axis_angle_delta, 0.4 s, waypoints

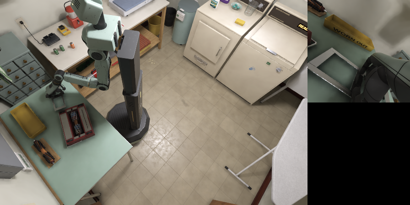R 567 111 12, 3 -1 -100, 83 55 2, 28, tips 22 23 129, 22 89 130, 8 52 89, -13 48 79. Base. Camera -313 718 1359, 0 -45 -89, -99 -13 6

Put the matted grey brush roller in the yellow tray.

position: 0.0 0.0 0.6; gripper: 2.7; thumb: 0.0 0.1 0.0; index: 0.0 -0.2 0.0; middle: 0.0 0.1 0.1; ring: 0.0 0.0 0.0
base: 0.0 0.0 0.0
